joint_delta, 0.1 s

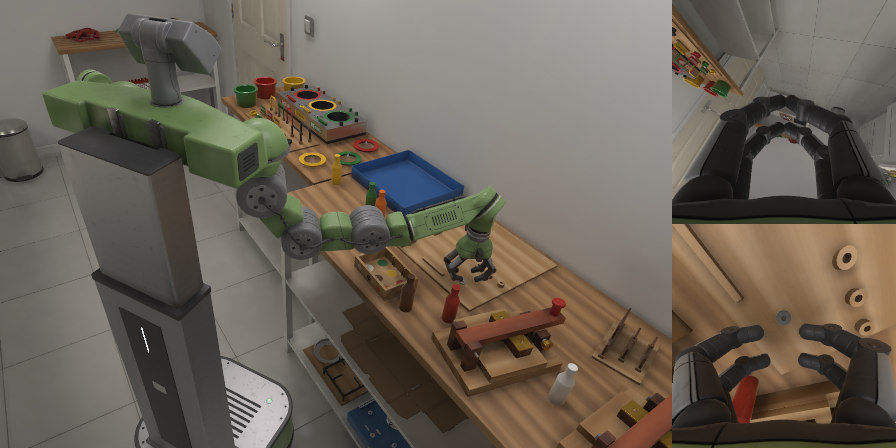R joints 54 32 45 30 53 -138 59, 410 -656 45, 0 0 -100, 49 -87 0, 34, tips 18 -27 130, 18 23 130, -18 23 131, -18 -24 131. L joints 65 -25 94 79 77 -136 -27, 358 548 263, 61 35 -71, -74 58 -35, 0, tips 18 8 146, 18 -5 146, -18 -6 146, -18 7 146. Torso joints 644. Base. Camera -672 -759 961, 72 35 -59, 46 -89 4

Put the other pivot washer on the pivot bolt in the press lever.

R500495493507493513491499t500501501i500500500m500499500r500501500 Lt500498499i500504498m500504499r500496498 B500500500
